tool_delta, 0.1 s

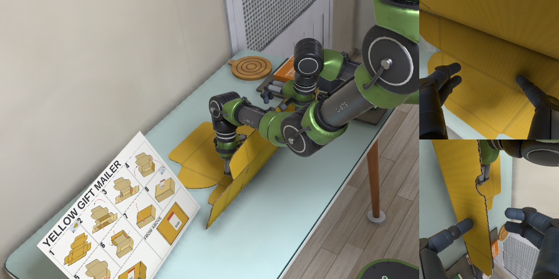R 59 894 1149, -58 68 44, -54 -73 41, 45, tips 0 -31 129, 12 31 130, -12 30 130. L -65 1073 1136, 17 92 36, -38 40 -83, 89, tips 0 53 145, 12 -53 147, -12 -53 147. Base. Camera 1114, -9 65 76, 99 14 0

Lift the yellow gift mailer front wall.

R501472489502500500499t500501500i500500500m500500500 L501504508503500501509t500510499i500499499m500499499 B500500500
